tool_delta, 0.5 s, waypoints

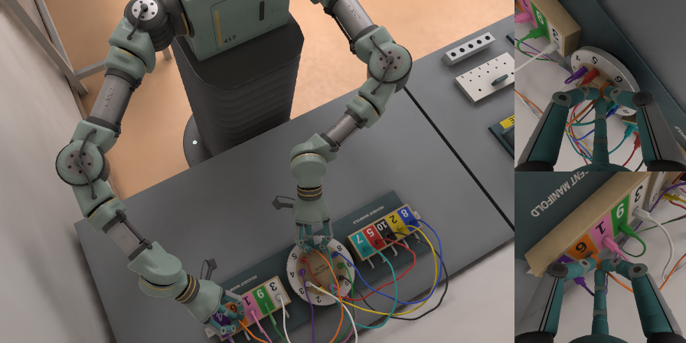R -47 966 -21, 65 65 -39, 56 -76 -34, 7, tips 0 -15 146, 9 4 144, -8 4 144. L 146 967 151, 10 69 -72, -10 73 68, 7, tips 0 15 146, 9 -4 143, -8 -4 143. Base. Camera 1868, 0 94 35, 100 0 0

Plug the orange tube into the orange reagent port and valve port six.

R500482509501500500493t500500501i488495493m512495493 L500517510499500500493t500499500i487506491m514506491 B500500500
